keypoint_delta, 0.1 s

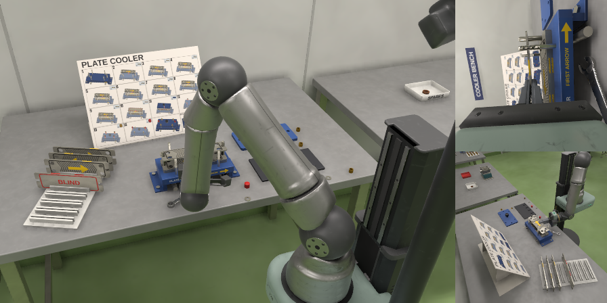R -88 762 1077, -6 10 99, 3 99 -10, 2. Camera 856, 1 57 82, 100 -2 0

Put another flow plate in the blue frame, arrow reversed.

R499498501501523499502514497
